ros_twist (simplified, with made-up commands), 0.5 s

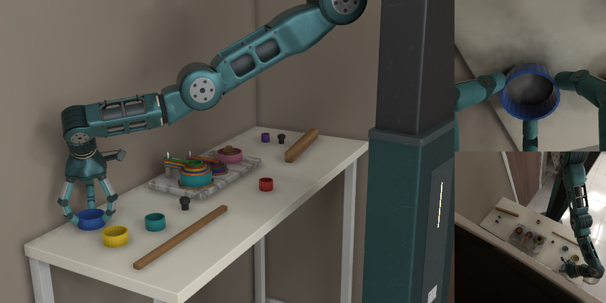R 485 384 30, 0 0 -100, -76 65 0, 60, tips 0 -38 152, 33 19 152, -33 19 152. Base. Camera -588 1151 590, 62 -72 -31, -77 -64 -3

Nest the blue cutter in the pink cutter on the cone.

twist: {linear: {x: 0.001, y: -0.025, z: 0.125}, angular: {x: 0.00, y: 0.00, z: 0.00}}
gripper: {position: 0.045}
thumb: {thumb_x: 0.000, thumb_y: 0.000, thumb_z: 0.000}
index: {index_x: 0.000, index_y: 0.000, index_z: 0.000}
middle: {middle_x: 0.000, middle_y: 0.000, middle_z: 0.000}
cmd_vel: {linear: {x: 0.000, y: 0.000}, angular: {z: 0.000}}
